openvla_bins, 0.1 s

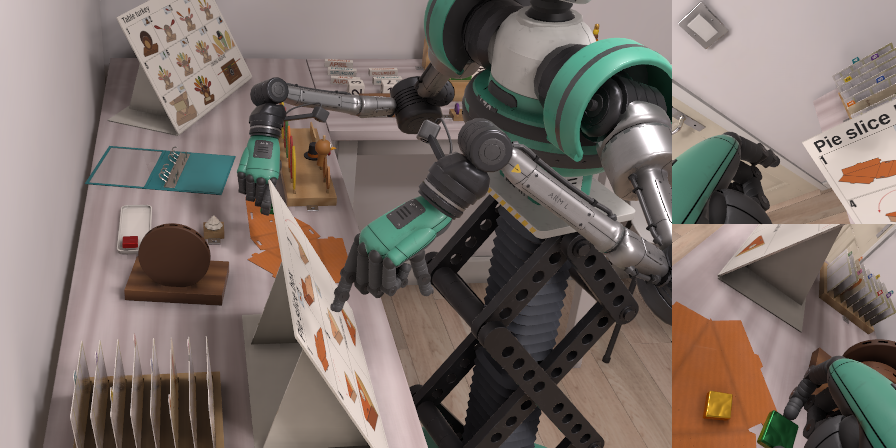R -132 -27 1849, -8 86 50, -5 50 -87, 14, tips 17 25 106, 18 65 108, 6 45 64, -10 42 57, -21 41 53. L 56 86 1176, -5 87 50, 93 -14 34, 72, tips 15 12 123, 16 -105 124, 6 -43 75, -10 -40 66, -21 -39 60. Base. Camera 978, 5 -87 -50

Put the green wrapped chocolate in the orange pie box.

139 133 130 129 118 121 0 128 128 128 128 128 128 128 128 128 128 128 128 128 128 128 128 128 128 128 128 128 190 128 128 128 128 128 128 128 128 128 128 128 128 128 128 128 128 128 128
